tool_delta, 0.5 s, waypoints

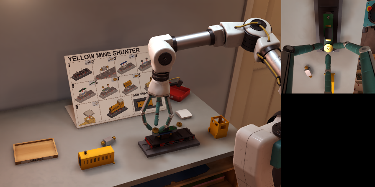R 99 774 1154, 0 100 0, -11 0 -99, 29, tips 0 -21 200, 18 10 200, -18 10 200. Camera 878, 3 48 88, 100 -5 0

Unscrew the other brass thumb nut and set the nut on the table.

R500500509500500558501t500500500i500500500m500500500
